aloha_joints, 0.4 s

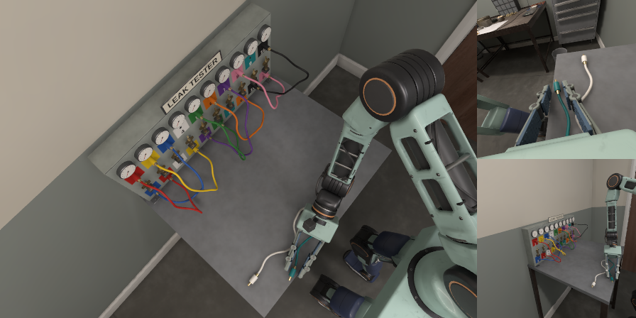R joints 23 61 9 130 -116 -44 -7, 272 158 22, -19 81 -56, 97 23 0, 29. Torso joints 406. Base. Camera 319 224 938, 30 -21 -93, -75 -65 -10
[0.397, 1.067, 0.158, 2.263, -2.027, -0.770, -0.127, 0.21, 0.406, 0.000, 0.000, 0.000]

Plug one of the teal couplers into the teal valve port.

[0.398, 1.066, 0.162, 2.268, -2.018, -0.760, -0.134, 0.14, 0.406, 0.000, 0.000, 0.000]
